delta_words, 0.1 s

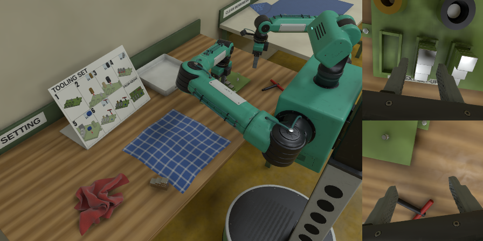R 387 910 1395, 0 100 0, 31 0 95, 77. L 188 954 1256, -1 100 0, 66 0 75, 43. Base. Camera 1023, 0 69 72, 100 1 0

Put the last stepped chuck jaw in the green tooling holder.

R left 16 down 8 near 45 ccw 13 L left 11 up 30 near 21 cw 6 B500500500
